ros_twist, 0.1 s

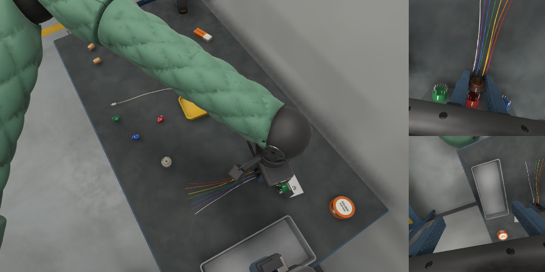R 540 63 261, 0 0 -100, 0 100 0, 110. L 680 279 29, 0 0 -100, 10 100 0, 24. Camera 485 158 622, 17 40 -90, 91 -41 -1

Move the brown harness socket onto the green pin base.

right_twist: {linear: {x: 0.000, y: 0.000, z: 0.000}, angular: {x: 0.00, y: 0.00, z: 0.00}}
right_gripper: {position: 0.110}
left_twist: {linear: {x: -0.005, y: -0.042, z: -0.002}, angular: {x: 0.00, y: 0.00, z: 0.00}}
left_gripper: {position: 0.000}
